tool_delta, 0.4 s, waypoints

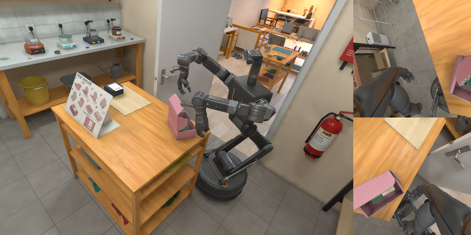R 147 694 1220, 52 76 -38, -43 62 66, 64, tips 15 7 124, 24 86 125, 7 86 125, -10 40 66, -22 39 60. L 251 783 941, 45 77 46, 11 -55 83, 64, tips 15 -8 124, 24 -86 125, 6 -86 125, -10 -40 66, -21 -39 60. Base. Camera 1807, 7 60 79, 99 -11 0

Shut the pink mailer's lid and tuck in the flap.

R516514466520515524501t500500500i500500500m500500500r500500500l500500500 L521514482470524463499t500500500i500500500m500500500r500499500l501500500 B500500500
